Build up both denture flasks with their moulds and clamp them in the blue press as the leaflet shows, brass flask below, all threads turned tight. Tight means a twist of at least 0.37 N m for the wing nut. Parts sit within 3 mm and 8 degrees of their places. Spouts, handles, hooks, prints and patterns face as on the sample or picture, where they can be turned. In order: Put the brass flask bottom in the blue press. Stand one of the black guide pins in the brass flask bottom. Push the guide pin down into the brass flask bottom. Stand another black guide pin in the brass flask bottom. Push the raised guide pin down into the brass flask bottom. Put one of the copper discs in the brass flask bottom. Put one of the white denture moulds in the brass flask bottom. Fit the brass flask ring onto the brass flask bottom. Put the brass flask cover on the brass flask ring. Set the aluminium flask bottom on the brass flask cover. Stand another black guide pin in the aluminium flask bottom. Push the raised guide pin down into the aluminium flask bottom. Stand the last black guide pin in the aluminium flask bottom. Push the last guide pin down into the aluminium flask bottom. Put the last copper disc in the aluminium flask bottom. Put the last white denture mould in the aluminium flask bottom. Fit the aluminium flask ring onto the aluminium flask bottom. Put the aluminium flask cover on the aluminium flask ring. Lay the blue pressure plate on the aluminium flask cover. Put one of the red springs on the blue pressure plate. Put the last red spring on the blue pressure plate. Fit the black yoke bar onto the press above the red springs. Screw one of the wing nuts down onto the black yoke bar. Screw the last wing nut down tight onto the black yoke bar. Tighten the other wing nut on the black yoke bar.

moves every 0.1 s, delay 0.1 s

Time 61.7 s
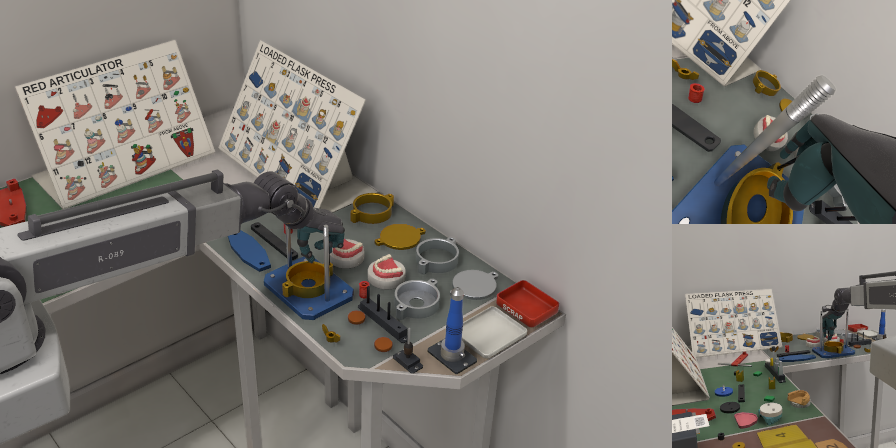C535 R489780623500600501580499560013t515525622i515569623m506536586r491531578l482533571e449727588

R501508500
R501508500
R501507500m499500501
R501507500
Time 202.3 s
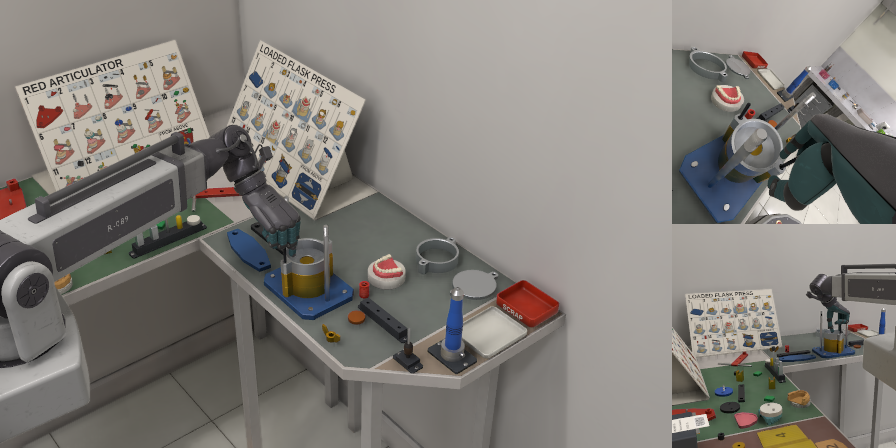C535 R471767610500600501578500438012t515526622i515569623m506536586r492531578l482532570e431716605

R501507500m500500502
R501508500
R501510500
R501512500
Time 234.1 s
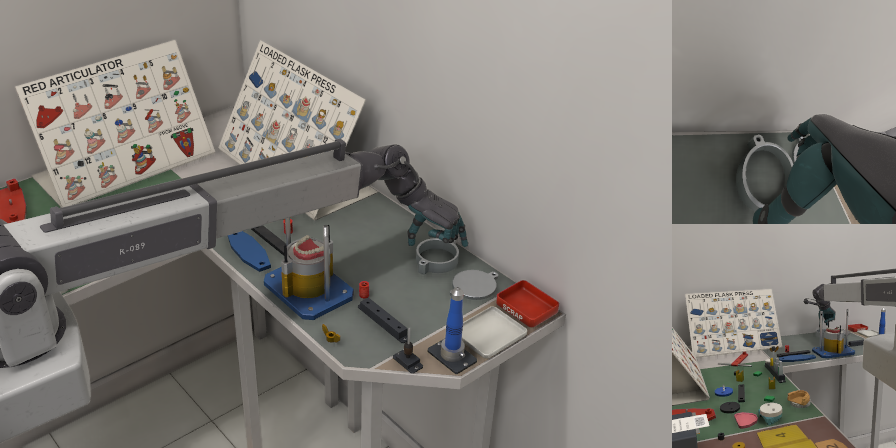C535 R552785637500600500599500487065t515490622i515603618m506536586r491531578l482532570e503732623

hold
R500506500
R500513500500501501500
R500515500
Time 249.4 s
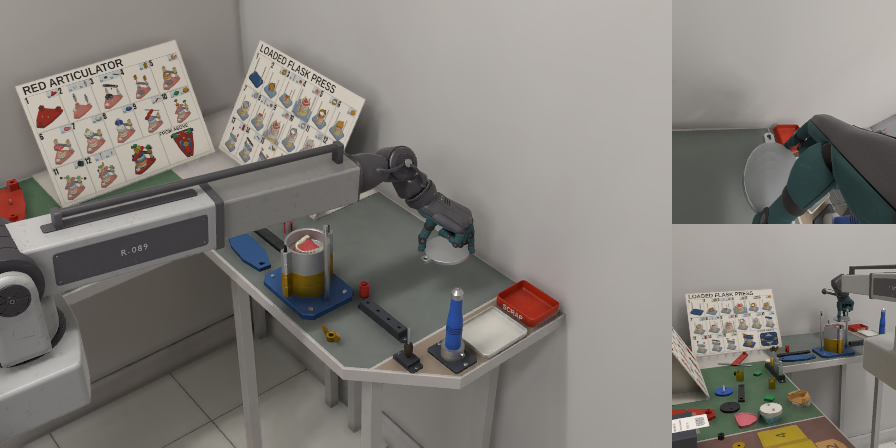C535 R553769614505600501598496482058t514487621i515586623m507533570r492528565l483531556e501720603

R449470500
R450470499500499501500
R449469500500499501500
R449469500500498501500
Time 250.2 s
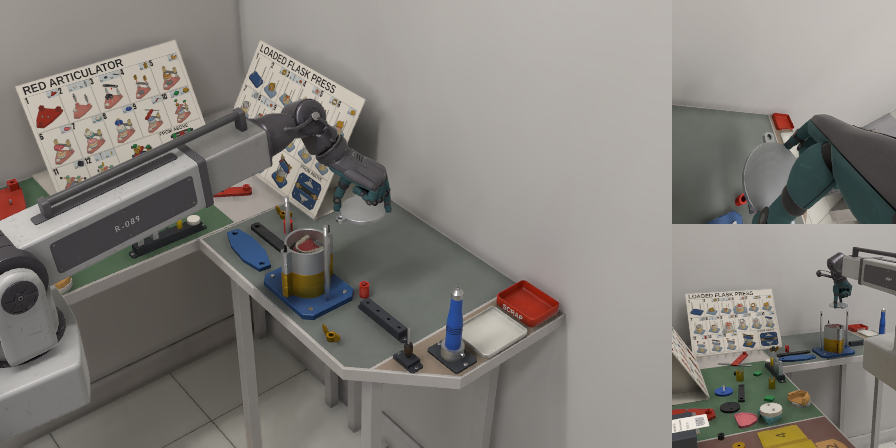C535 R510744614504600501599496486057t515488621i515586623m507533570r492529564l483531556e461698599

R451474500500498501500
R457496500
R466521500500499501500
R482540501
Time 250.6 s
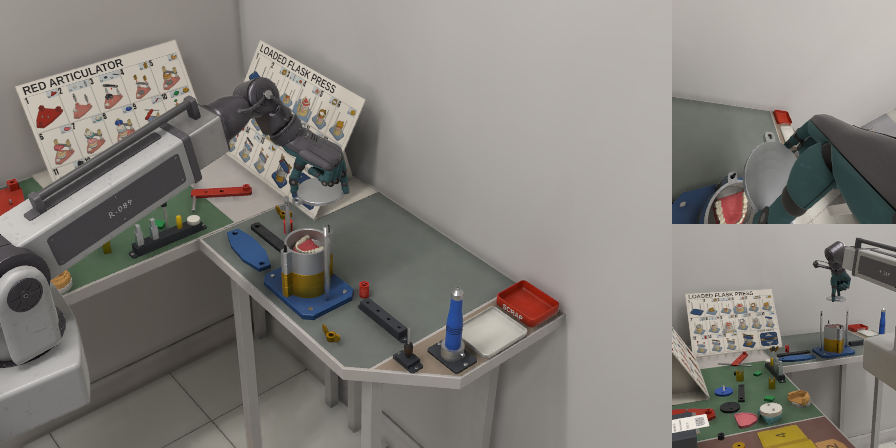C535 R490735614504600501599496488057t515489621i515587622m507533570r492529564l483531556e442691596

R494548501
R501541501
R502527500t499520502
R501514499
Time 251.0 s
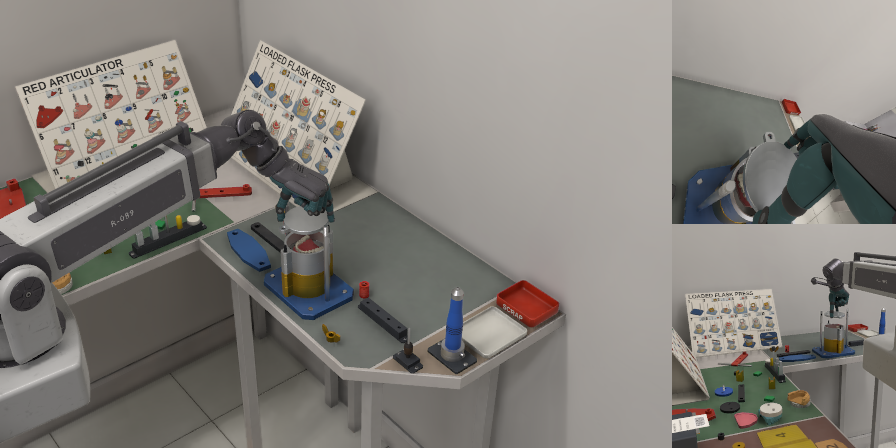C535 R485753614503600501599497488057t515489621i515587622m507533570r492529564l483531556e438705596

hold
hold
hold
R501500500500499501500
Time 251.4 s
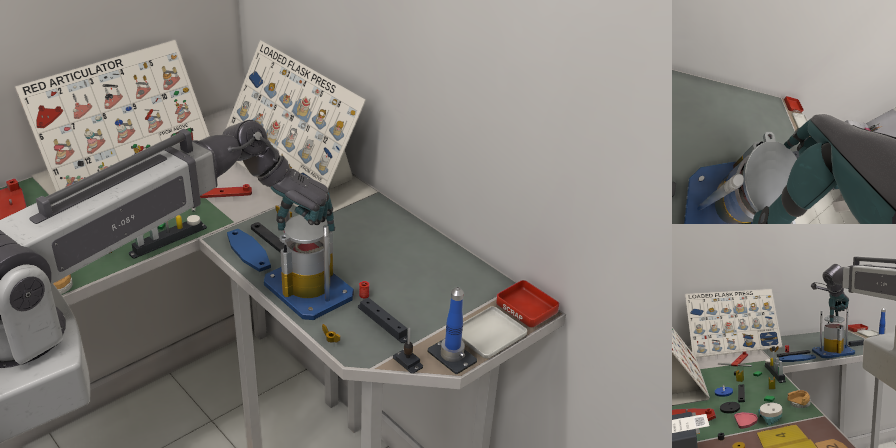C535 R485756614503600501599497488057t514489621i515587622m507533570r492529564l483531556e438708596

R501501500500497503500
R501502500499496503500
R501503500
R501504500
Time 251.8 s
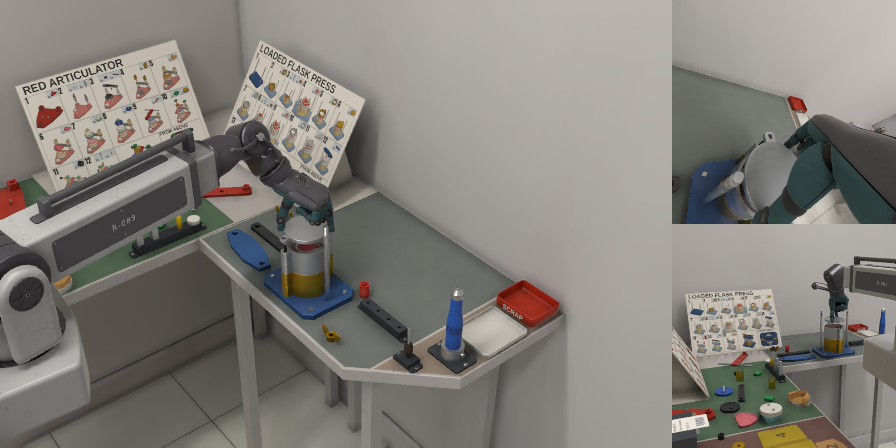C535 R485757614500600500600500492057t514489621i515587622m507533570r492529564l483531556e439708595

R501505500t498519502i502475499
R501506500
R501506500
R501506500
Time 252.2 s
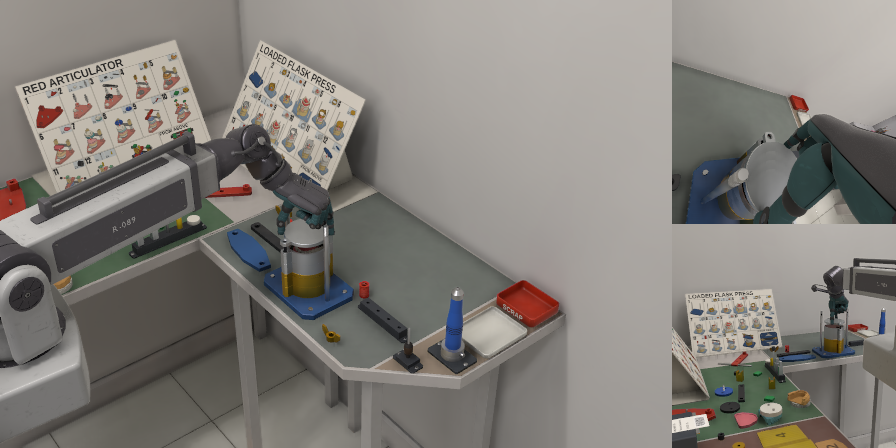C535 R485760614500600500600500492057t513489621i515588622m507533570r492529564l483531556e439709595

R501506500
R501505499
R501505499
R501505500t500519502
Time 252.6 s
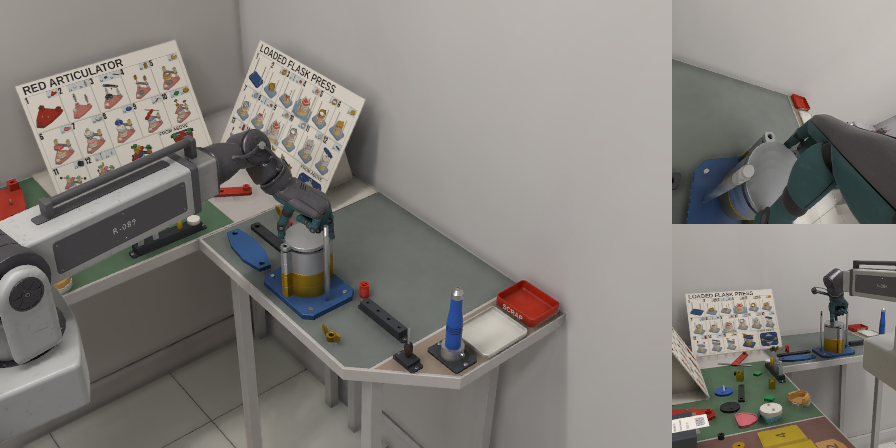C535 R485762614500600500600500492057t513489621i515588622m507533570r492529564l483531556e439712595

R501504500
R501502500
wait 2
Rt499496498i500503499
Rt499497498
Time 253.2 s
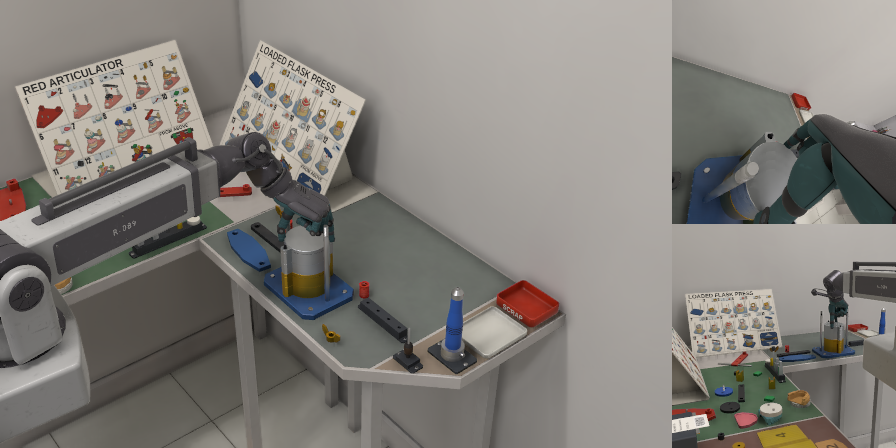C535 R485763615500600500600500492057t513489621i515588622m507533570r492529564l483531556e439713595

Rt500497498i500501500
Rt500497498i499497501
R501501499t500496498i500497500l501500501
Ri500499500
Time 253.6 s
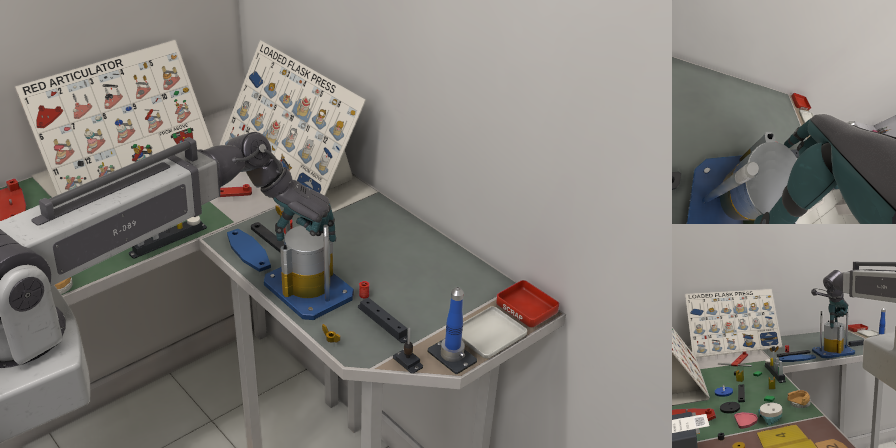C535 R485763615500600500600500492062t513485619i515590622m507533570r492529564l483531556e439713595

Rt499498500i500503500
Ri500505499
hold
R501500500i503501500
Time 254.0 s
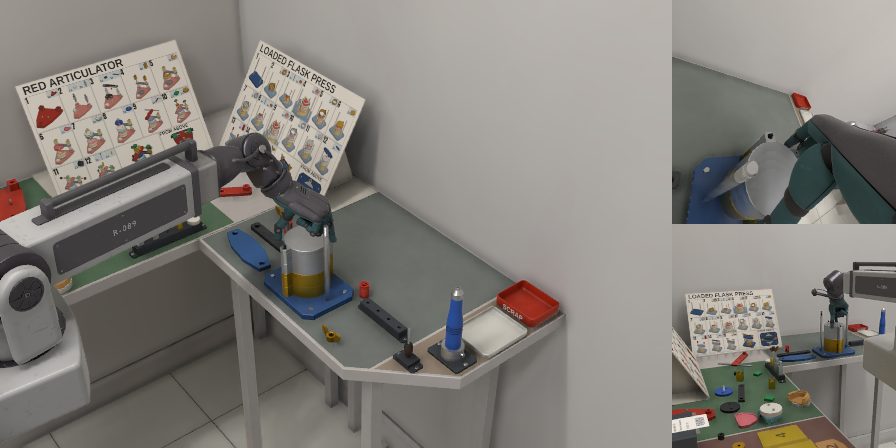C535 R485764614500600500600500492066t512481618i515591622m507533570r492529564l483531556e439713595

Ri503498501
Ri503498501
R501498500i503499501
R501490500
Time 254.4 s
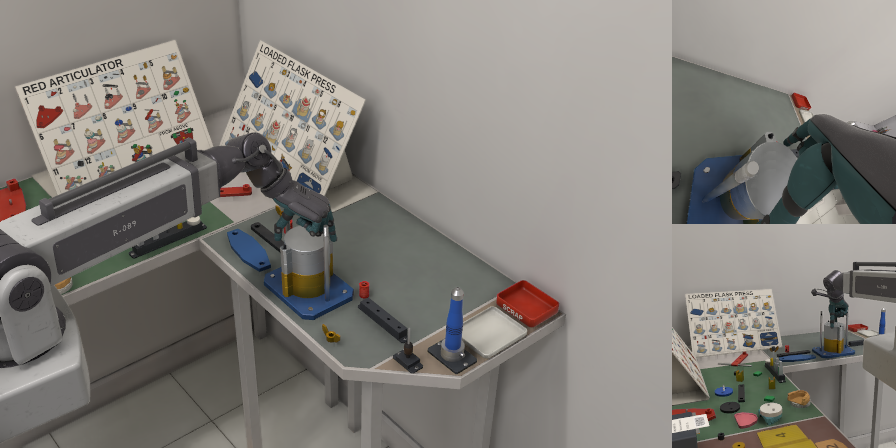C535 R485764614500600500600500492066t512481618i518592622m507533570r492529564l483531556e439713595

R501481499i502500500
R501477499
R501478499
R501486500
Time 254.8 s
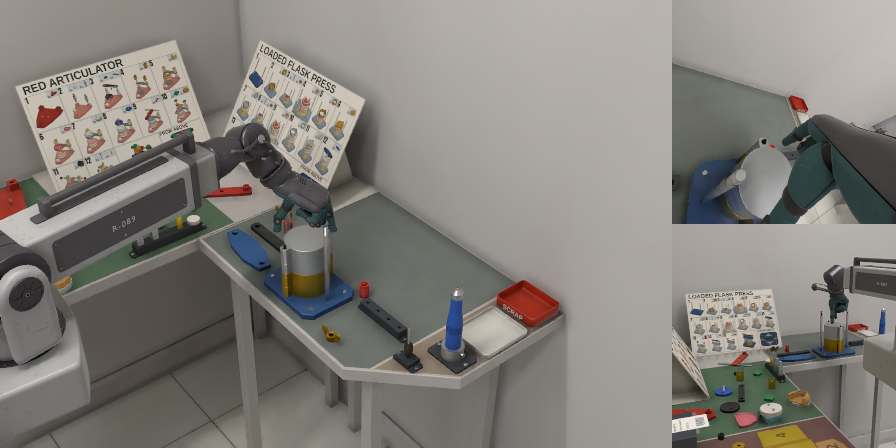C535 R485757614500600501600500492066t512481618i521592622m507533570r492529564l483531556e439708595

hold
hold
hold
hold
B499500500
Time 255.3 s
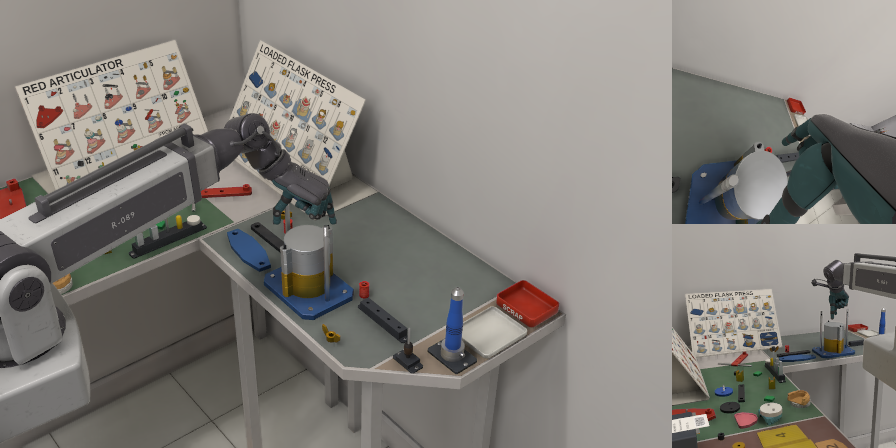C535 R484753614500600500600500492066t512481618i521592622m507533570r492529564l483531556e439705595

B490499500
B475499500
B462498501
B457498501
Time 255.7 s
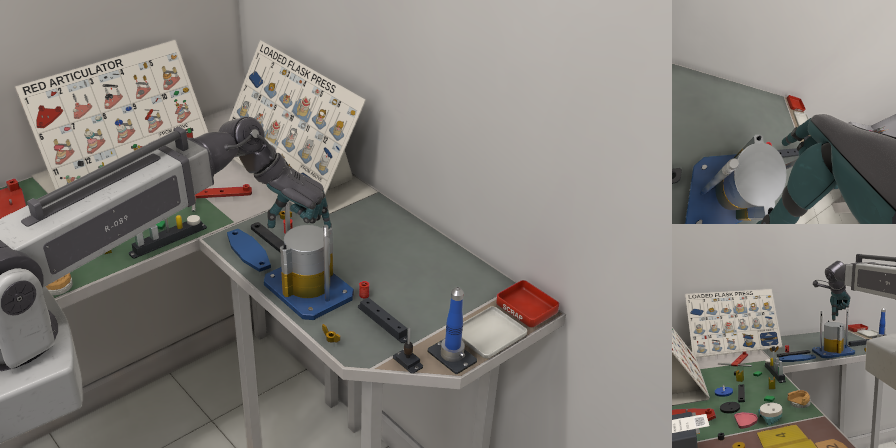C535 R480754611500600500600500492066t512481618i521592622m507533570r492529564l483531556e436705593

B463498501
B477498500
hold
hold
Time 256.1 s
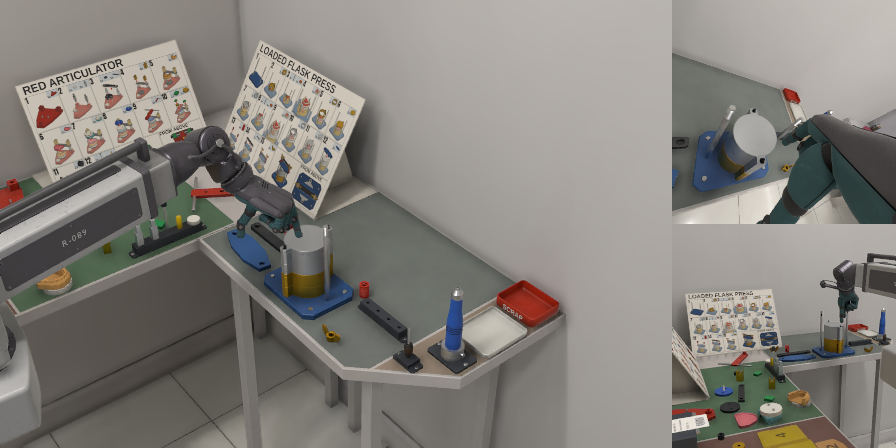C535 R468753602501600501600500493066t512481618i521592622m507533570r492529564l483531556e424705584

hold
hold
hold
hold
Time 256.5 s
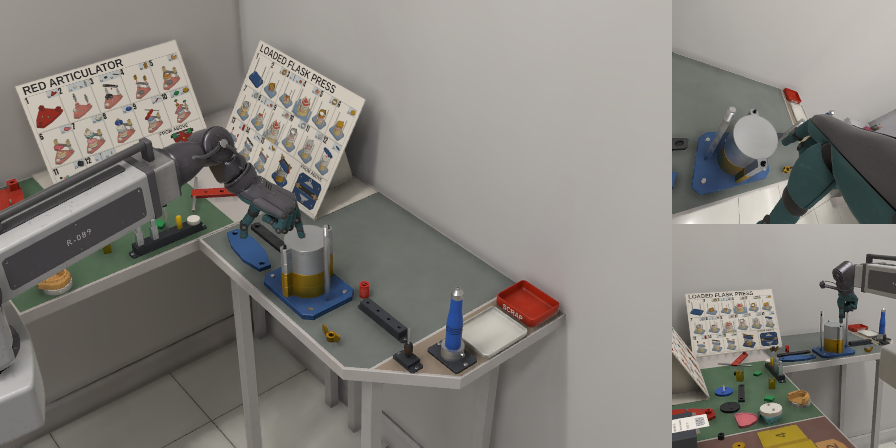C535 R469753603500600500600500493066t512481618i521592622m507533570r492529564l483531556e424705584

hold
R501490500
R500478501
R498466507500497500500
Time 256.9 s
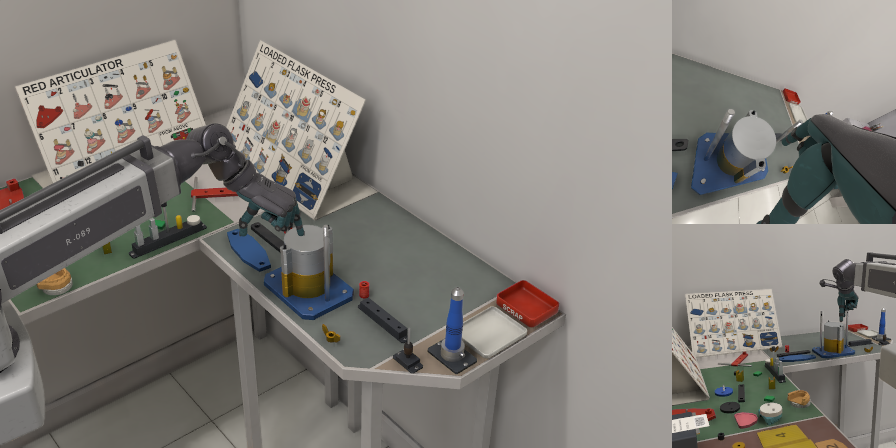C535 R469751603500600500600500493066t512481618i521592622m507533570r492529564l483531556e424704584

R496461516500494500500
R490470530500489501500
R486484543500484501500
R483499550500481500500
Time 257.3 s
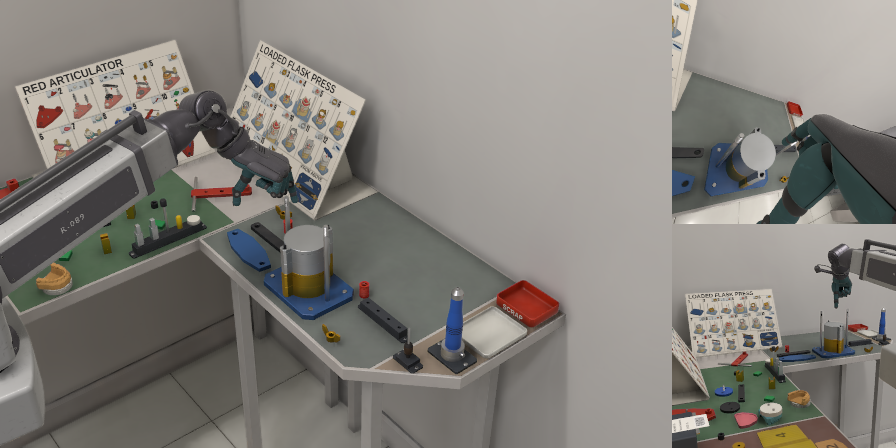C535 R465737612500600500600500504066t512481618i521592622m507533570r492529564l483531556e422692588

R483508551500481500500
R482515551501481501500
R483520550501481501500
R485527545501483501500
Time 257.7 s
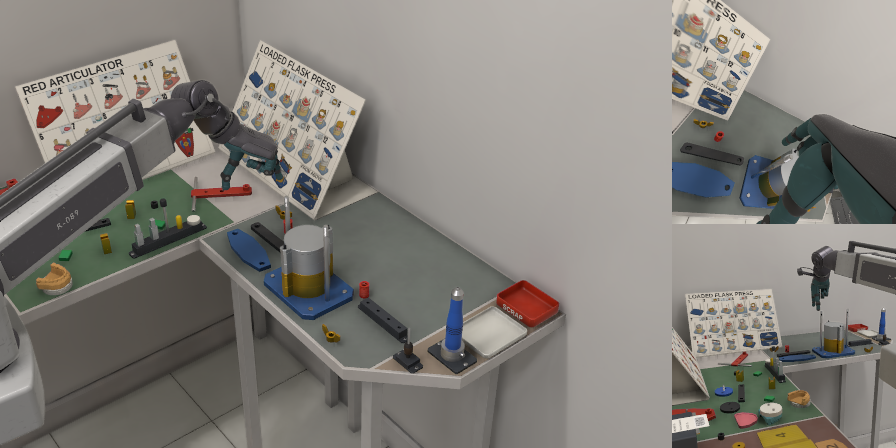C535 R458741633499600500595501531066t512481618i521592622m507533570r492529564l483531556e419693600

R487536539501485500500
R491545529501489500500
R494552519501493501500
R497556510501496501500
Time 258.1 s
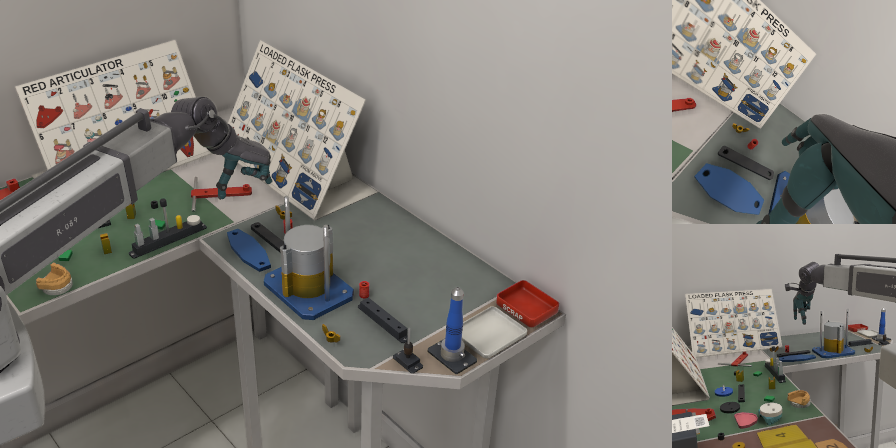C535 R453756648500600499587501549066t512481618i521592622m507533570r492529564l483531556e417705611

R499557503
R501555500
R501549499500500500500
R501538499
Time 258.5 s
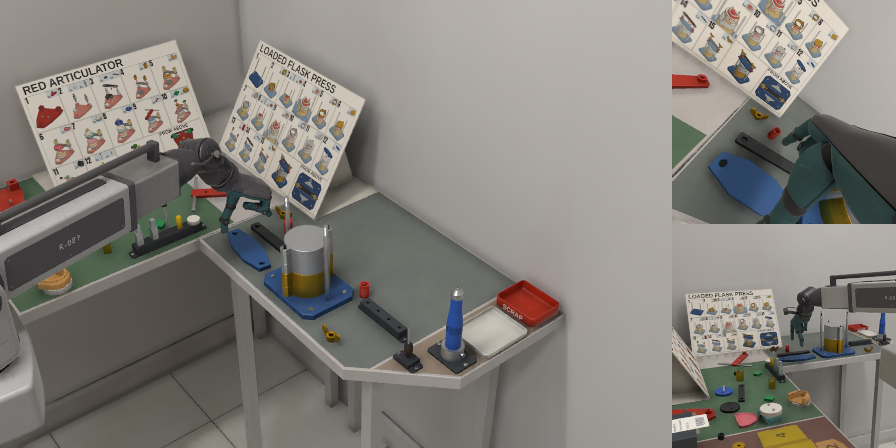C535 R452780650499600500586501551066t512481618i521592622m507533570r492529564l483531556e417724613

R501526500
R501513500
R501505499
hold
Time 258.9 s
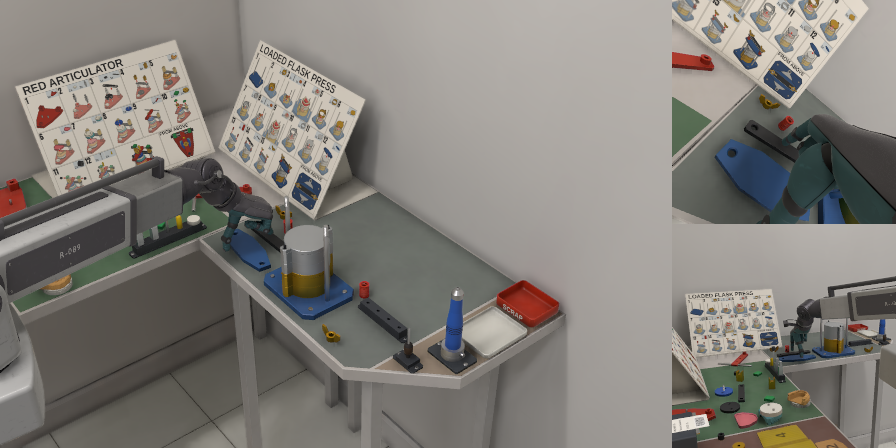C535 R452789650499600500586501551066t512481618i521592622m507533570r492529564l483531556e417734613

hold
Rt500502501i500495501
Rt500506502i500488501
Rt501510504
Rt501509503i500491500
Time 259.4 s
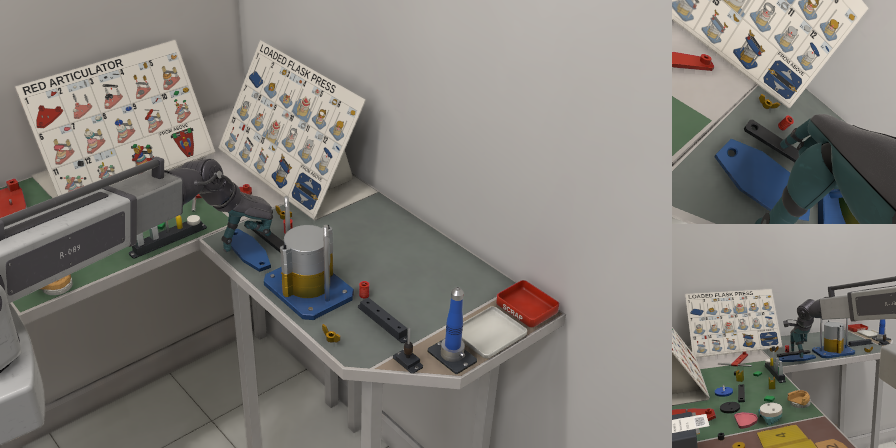C535 R452789650499600500586501551058t512485620i521583623m507533570r492529564l483531556e417734613

Ri500492500
hold
hold
hold
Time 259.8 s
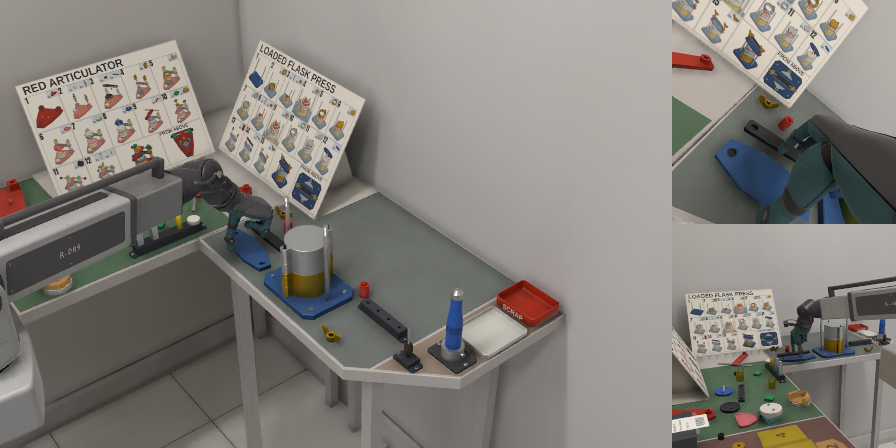C535 R452789650499600500586501551046t513492622i521574623m507533570r492529564l483531556e417734613

hold
R501506499
R500511499501500500500
R500512499
R501510499
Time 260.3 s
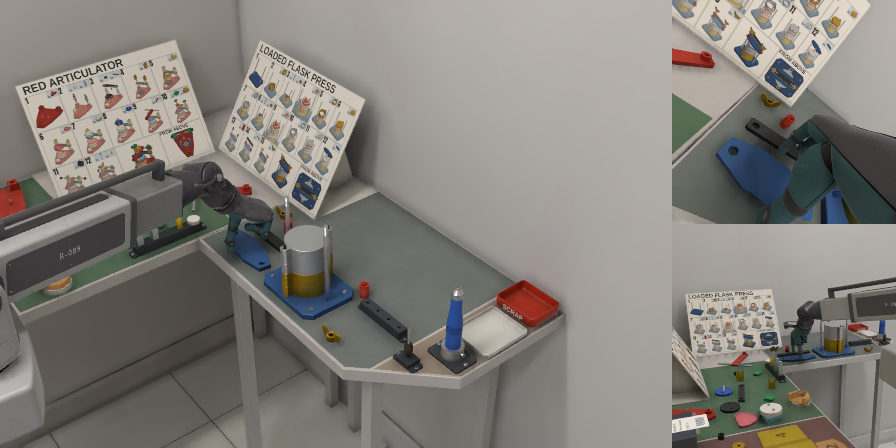C535 R452791650499600500586500551046t513492622i521574623m507533570r492529564l483531556e417736613

R501506499
hold
R501501499i500501499
Ri501503499
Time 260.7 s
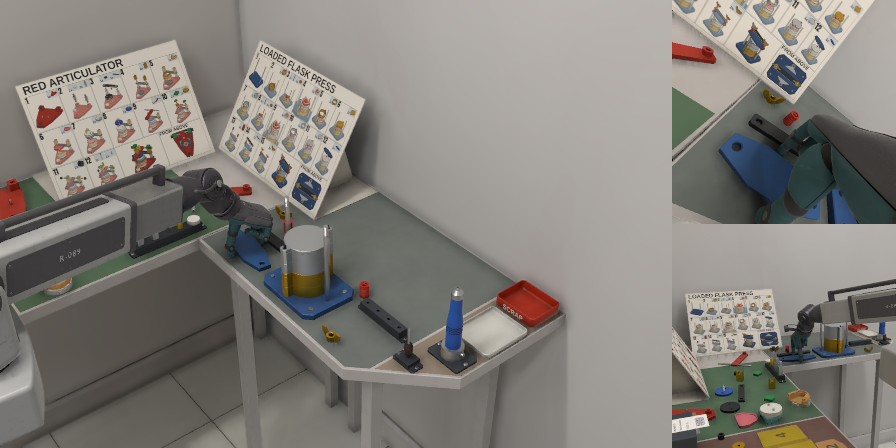C535 R452794650499600501586500551046t513492622i521574623m507533570r492529564l483531556e417738612

Rt502501500i495502500m499504517r499503514l499501514
Rt502504500i494498500
hold
Rt501504500
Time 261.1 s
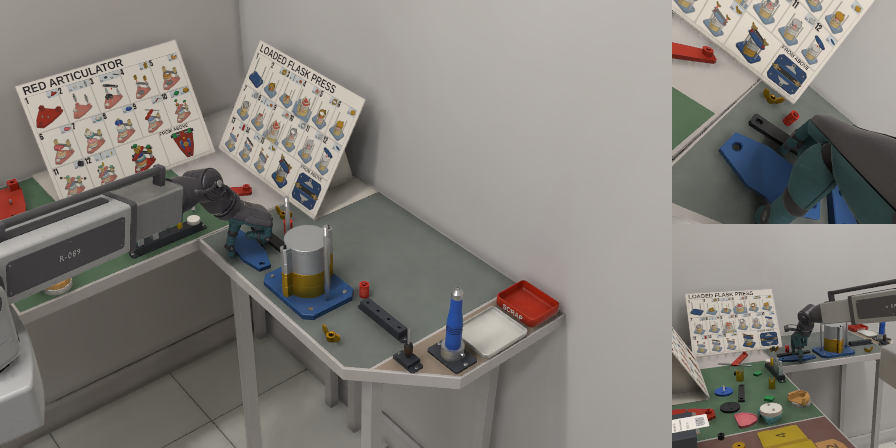C535 R452794650499600501586500551047t514494622i517575623m506535583r492531575l482531566e417738612

Rt500505500i499497500
Rt500505500i500497500
Rt500505500i500497500
Rt500505500i500496500
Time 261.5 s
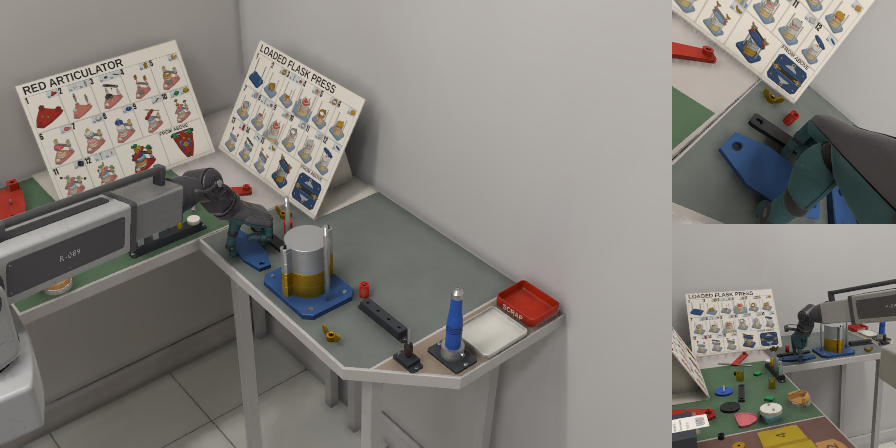C535 R452794650499600501586501551042t515498622i515572623m506537587r491532578l482532570e417738612

Rt500505500i500496500
Rt500505500i500496500
Rt500506500i500495500
Rt500505500
